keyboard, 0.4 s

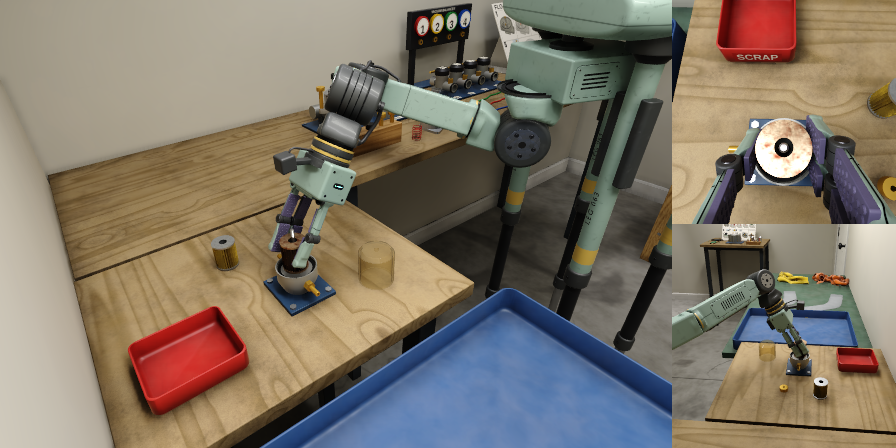R -84 378 522, -41 86 -31, -59 0 81, 39. Base. Camera 463, -2 54 84, 100 5 0

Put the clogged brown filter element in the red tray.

> r37 x10
